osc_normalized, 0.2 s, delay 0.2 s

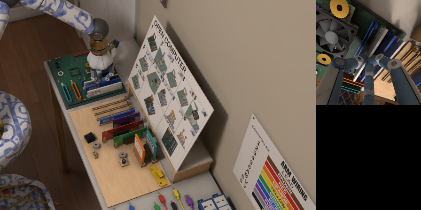R 522 125 52, 2 -1 -100, -1 -100 1, 0, tips 0 -9 145, 5 5 144, -4 5 146. Base. Camera 121 -1083 1516, 29 55 -78, 91 -40 6

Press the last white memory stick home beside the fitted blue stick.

[-0.001, 0.003, -0.034, 0.000, 0.000, 0.000, 0.38, 0.000, 0.000, 0.000, 0.000, 0.000, 0.000, 0.000, 0.000, 0.000, 0.000, 0.000, 0.000]
